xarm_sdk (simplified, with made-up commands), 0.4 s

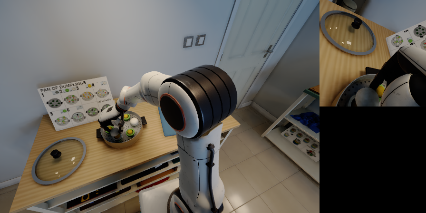R 519 267 121, 1 0 -100, 39 92 0, 28, tips 21 31 176, 21 99 178, 9 62 97, -14 59 86, -31 57 78. Base. Camera 20 134 748, 69 -21 -70, -29 -96 0
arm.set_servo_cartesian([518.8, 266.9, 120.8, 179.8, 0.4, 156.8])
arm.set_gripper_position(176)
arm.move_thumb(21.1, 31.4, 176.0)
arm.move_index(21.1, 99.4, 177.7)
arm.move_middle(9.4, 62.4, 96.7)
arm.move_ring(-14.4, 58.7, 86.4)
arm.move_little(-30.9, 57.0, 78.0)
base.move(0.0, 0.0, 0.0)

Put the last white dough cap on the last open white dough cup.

arm.set_servo_cartesian([518.8, 265.8, 112.1, 179.9, 0.4, 156.8])
arm.set_gripper_position(84)
arm.move_thumb(21.1, 34.2, 175.6)
arm.move_index(21.3, 96.4, 177.3)
arm.move_middle(9.3, 62.4, 96.7)
arm.move_ring(-14.6, 59.0, 86.2)
arm.move_little(-30.4, 56.9, 77.8)
base.move(0.2, -0.2, 0.0)
